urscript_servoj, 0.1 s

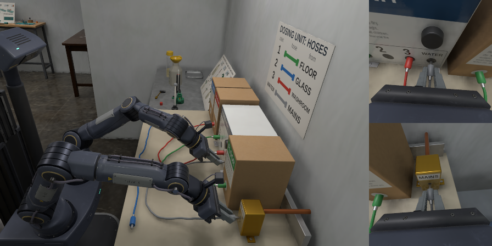R joints 1 30 -4 65 -15 36 -4, 705 -322 908, 74 0 -67, 0 -100 0, 16. L joints -15 60 50 49 -91 70 54, 706 -51 907, 73 0 -68, 0 -100 1, 16. Torso joints 270. Base. Camera 528 -839 1537, 5 86 -50, 100 -3 4
servoj([0.0234, 0.5210, -0.0642, 1.1420, -0.2689, 0.6241, -0.0734]) # right
rq_move(218) # right
servoj([-0.2684, 1.0473, 0.8645, 0.8579, -1.5933, 1.2146, 0.9479]) # left
rq_move(218) # left
set_torso([0.270])
set_base([0.000, 0.000, 0.0000])

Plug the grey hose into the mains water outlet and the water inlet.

servoj([0.0244, 0.5518, -0.0616, 1.0965, -0.2662, 0.6383, -0.0759]) # right
rq_move(255) # right
servoj([-0.2833, 1.0704, 0.8598, 0.7986, -1.5901, 1.2082, 0.9111]) # left
rq_move(255) # left
set_base([0.000, 0.000, 0.0003])
